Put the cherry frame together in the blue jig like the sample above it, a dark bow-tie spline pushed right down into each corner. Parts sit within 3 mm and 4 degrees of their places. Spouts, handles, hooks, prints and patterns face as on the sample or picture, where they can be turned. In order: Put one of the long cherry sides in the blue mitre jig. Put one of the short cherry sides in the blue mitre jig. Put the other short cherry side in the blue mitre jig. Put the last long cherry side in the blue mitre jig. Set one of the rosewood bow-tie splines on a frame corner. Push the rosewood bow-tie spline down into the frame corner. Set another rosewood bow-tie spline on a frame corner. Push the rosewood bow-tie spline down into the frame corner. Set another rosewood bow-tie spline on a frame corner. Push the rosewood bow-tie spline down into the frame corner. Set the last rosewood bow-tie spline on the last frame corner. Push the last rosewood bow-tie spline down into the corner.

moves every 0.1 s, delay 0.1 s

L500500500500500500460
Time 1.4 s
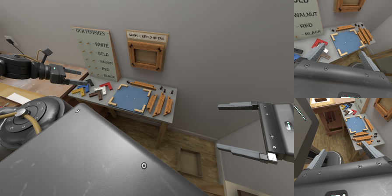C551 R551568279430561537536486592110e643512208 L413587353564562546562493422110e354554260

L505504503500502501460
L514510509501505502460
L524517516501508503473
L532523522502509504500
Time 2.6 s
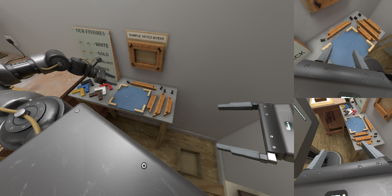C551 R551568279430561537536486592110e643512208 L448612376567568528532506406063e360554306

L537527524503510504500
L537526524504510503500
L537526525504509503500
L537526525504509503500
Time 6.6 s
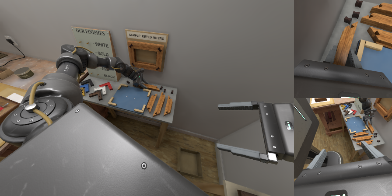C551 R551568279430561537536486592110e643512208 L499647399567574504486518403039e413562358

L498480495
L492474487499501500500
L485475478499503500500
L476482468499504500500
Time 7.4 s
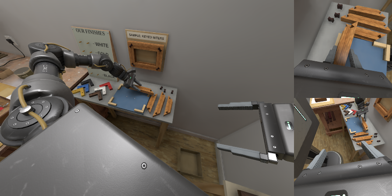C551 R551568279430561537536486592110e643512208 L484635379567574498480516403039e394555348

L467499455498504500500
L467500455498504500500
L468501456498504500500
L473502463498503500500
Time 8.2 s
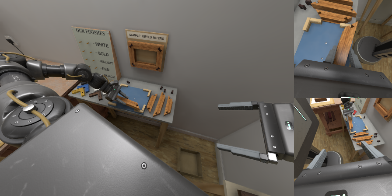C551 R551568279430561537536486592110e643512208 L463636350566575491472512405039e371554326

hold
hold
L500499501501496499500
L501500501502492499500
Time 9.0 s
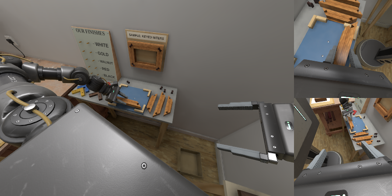C551 R551568279430561537536486592110e643512208 L464636351567575502485515402039e369554323

L500509501
L500513502
L500514502
L500512500
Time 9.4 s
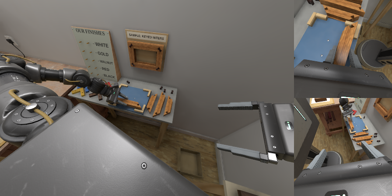C551 R551568279430561537536486592110e643512208 L464640351567574503486516402039e370554324

L500510499
L500508499
L500504500
hold
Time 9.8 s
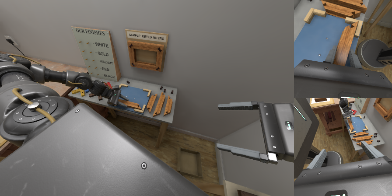C551 R551568279430561537536486592110e643512208 L464644351567574503486516402039e371555326

hold
L500501500500500500512
hold
hold
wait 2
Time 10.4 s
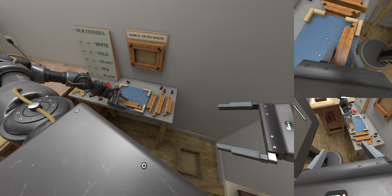C551 R551568279430561537536486592110e643512208 L464644351567574503486516402051e372555326

hold
L500495499
L500487500
L504483500499497501497
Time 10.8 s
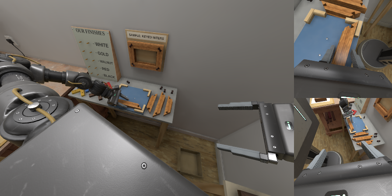C551 R551568279430561537536486592110e643512208 L464643351567574503486516402051e371555326

L512485499499492501500
L521490498499487502500
L529494498498483502500
L534497498498481502500e524504530
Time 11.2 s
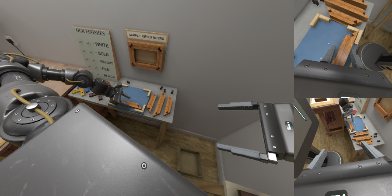C551 R551568279430561537536486592110e643512208 L470637351564576511499515401048e372555326

L535498498498481502500e532501536
L534498498498482502500e539503537
L534500497497482502500e545504540
L534500497497482502500e556501542
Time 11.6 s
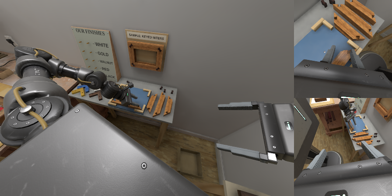C551 R551568279430561537536486592110e643512208 L484637350557578524526511404048e384556340

L534499498497482502500e568494543
L535500497497481502500e586486544
L535500497497481501500e601475537
L535500497497481501500e617465526
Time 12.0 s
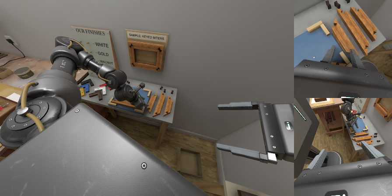C551 R551568279430561537536486592110e643512208 L499637349547581535550508414048e412554358

L534500498497481502500e621467510
L534499499497481501500e610476497
L534500499497480501500e593484486
L533500498497481501500e578489481
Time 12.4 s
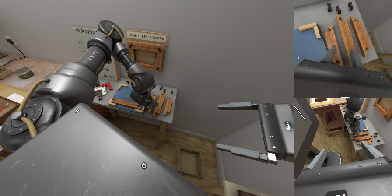C551 R551568279430561537536486592110e642512208 L513637348536583542571505429048e458542364

L533501497497481500500e565492479
L533502498497481500500e555489477
L534503498497481500500e547491477
L531504497497482499500e537498480
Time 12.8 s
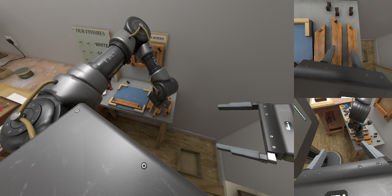C551 R551568279430561537536486592110e643512208 L528638347524585547587502451048e487538356

L525507497497484499500e527505485
L515508498498489499500e518508490
L506504500499495500500
hold
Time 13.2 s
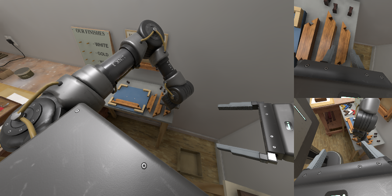C551 R551568279430561537536486592110e642512208 L537640346515586548595500469048e499539350

hold
hold
L502510505
L503520511
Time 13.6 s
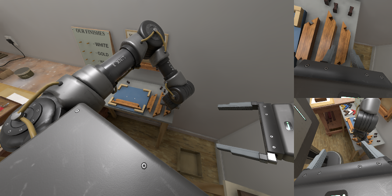C551 R551568279430561537536486592110e643512208 L537641347515587548595500469048e500539349

L502520512
L502514508
L501507504
hold
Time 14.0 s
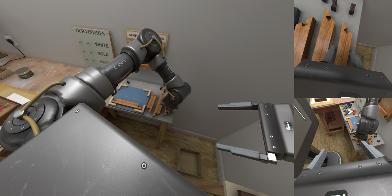C551 R551568279430561537536486592110e643512208 L539648351515587547595500469048e498546351

hold
L500500499500500500460
L500500500500500500460
L500500500500500500460
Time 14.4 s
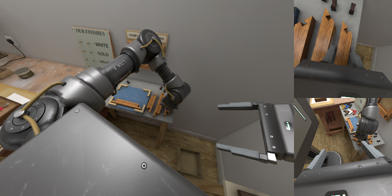C551 R551568279430561537536486592110e643512208 L539648351515587548595500469046e498546351

L500499500500500500462
L500498500
L500489500
L498480500
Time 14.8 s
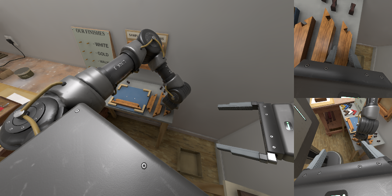C551 R551568279430561537536486592110e643512208 L538648351515587547595500469036e498546351

L489475503
L477477506e481477508
L463484510500499500500e471483513
L454491513e463489516
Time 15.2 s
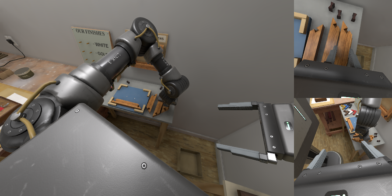C551 R551568279430561537536486592110e643512208 L532638353515587548595500469036e493538353

L451495515e455493518
L450497515e452496517
L450499514e447500516
L451499514e439508515
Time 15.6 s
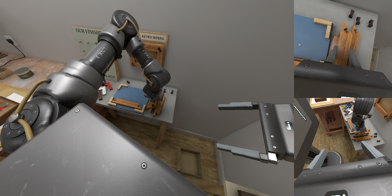C551 R551568279430561537536486592110e643512208 L511636358515587548595500470036e475535360

L451499514e431513512
L450500514
L450500514500499500500e423515500
L451500514e417518492
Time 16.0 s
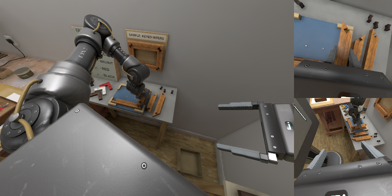C551 R551568279430561537536486592110e643512208 L490636364515587548595500470036e447538364

L450500514e415518484
L450500514e414521475
L450500514
L450500514
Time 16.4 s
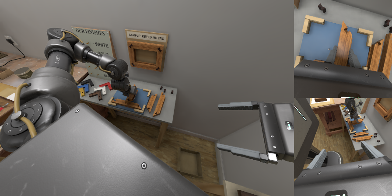C551 R551568279430561537536486592110e643512208 L470636370514587547596500471036e412546358

L450500514
L452501513
L460502511501499500500
L469503509
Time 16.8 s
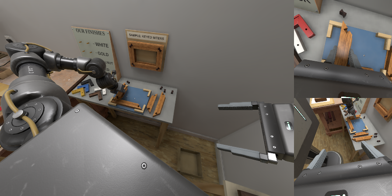C551 R551568279430561537536486592110e643512208 L449636376514587548596500471036e384552340

L484502505
hold
L500500500
hold
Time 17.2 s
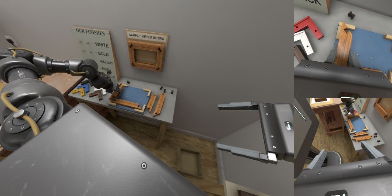C551 R551568279430561537536486592110e643512208 L443637377514586548596500472036e376553332

hold
L501506499
L501512499
L501513500499501500500
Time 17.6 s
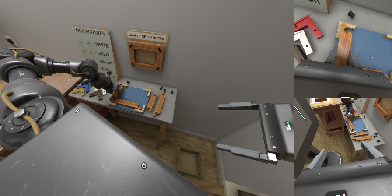C551 R551568279430561537536486592110e643512208 L443639377514586548596500472036e376553333

L501510500
L501508499500500500500
L501506499
L500506499
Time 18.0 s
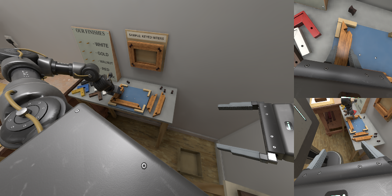C551 R551568279430561537536486592110e643512208 L444643377514587548596500471036e377554334

L500505500
hold
hold
L500501499500500500515
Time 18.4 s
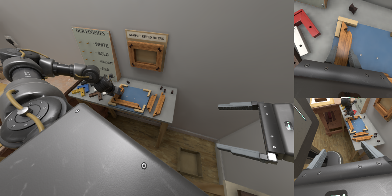C551 R551568279430561537536486592110e643512208 L444645377514587548596500471036e378555334

hold
L500501500
hold
L500498500
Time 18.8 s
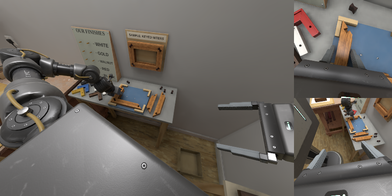C551 R551568279430561537536486592110e643512208 L444645377514587548596500471051e378555334

L500491500
L502483499500500500505
L511482496501500499500
L522486491501501499500
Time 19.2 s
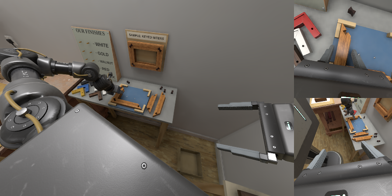C551 R551568279430561537536486592110e643512208 L444641377514586548596500471056e377554334

L535491487502501500500e531494531
L544495483502501500500e548491542
L549498482503501499500e561491546
L549499481503501499500
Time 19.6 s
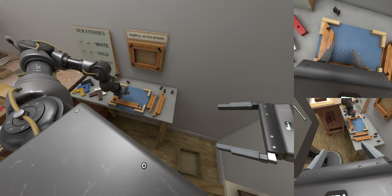C551 R551568279430561537536486592110e643512208 L460637371516585550595500470056e389552345

L549499480503501499500
L548500480502501499500
L548500481502501499500e612487525
L549500481503501499500e624480509
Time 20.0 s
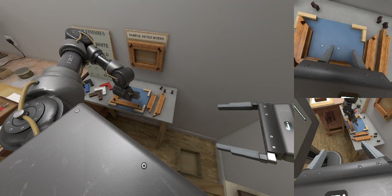C551 R551568279430561537536486592110e643512208 L480637363519582553595499468056e424548362

L549501480e629474491
L548501480502500499500e621476475
L540503483503500499500e594483470
L529505488e560495475
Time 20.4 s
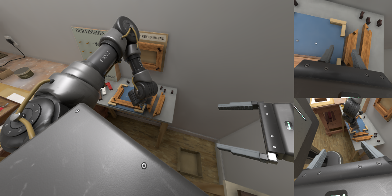C551 R551568279430561537536486592110e642512208 L500638355520580557594500467056e475539361

L515504493501501500500
hold
hold
hold
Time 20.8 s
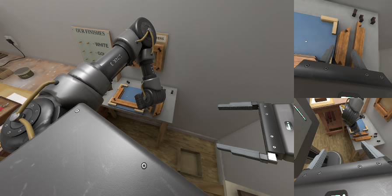C551 R551568279430561537536486592110e643512208 L506639353521579558594500466056e492538354

L503510507
L506520514
L504520515
L502514511e479515510
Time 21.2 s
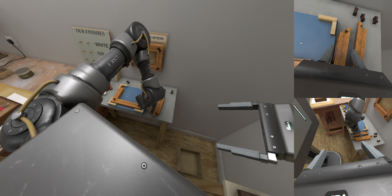C551 R551568279430561537536486592110e642512208 L507644357520579558594501466056e486542357

L502506506e485510507
L501502501
hold
L500500499500500500460
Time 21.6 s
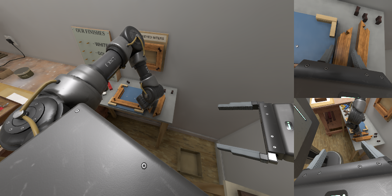C551 R551568279430561537536486592110e643512208 L508647359521579558594500466056e480546360

L500500500500500500460
L500500500500500500460
L500500500500500500460
L500499500500500500464
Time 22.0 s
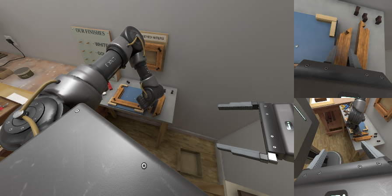C551 R551568279430561537536486592110e643512208 L508647358521579558594500466036e481546359

hold
L500498500
L499489499
L498480500
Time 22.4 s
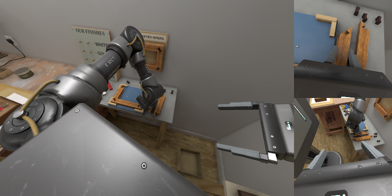C551 R551568279430561537536486592110e643512208 L508646358521579557594500466036e480546360

L492478502500499500500
L484481505500497500500
L474487508500497500500
L468492510500497500500
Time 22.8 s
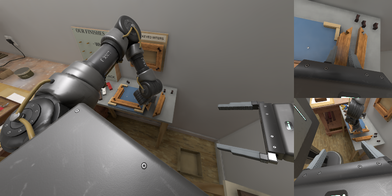C551 R551568279430561537536486592110e643512208 L503637360520579558595500468036e477538360

L471496509500497500500
L478498506500498500500
L488499503
Le498497500
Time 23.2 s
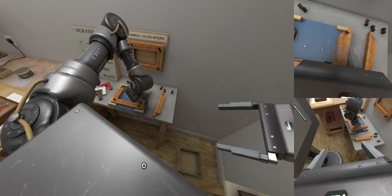C551 R551568279430561537536486592110e643512208 L493636363518579558596500471036e465537363

L501499500500499500500
hold
L500500500
L499501500
